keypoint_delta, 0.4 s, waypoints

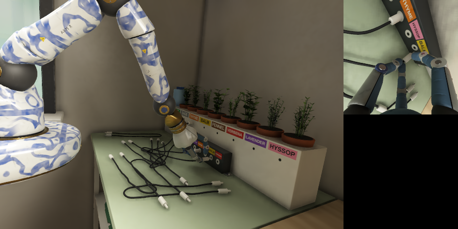R 121 276 699, 55 78 29, 74 -30 -60, 16, tips 0 -4 148, 31 18 146, -6 7 149. Base. Camera 321, 1 17 99, 100 -8 0

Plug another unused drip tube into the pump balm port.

R502500501497499505493502514t500511494i500500500m510491493 B500500500
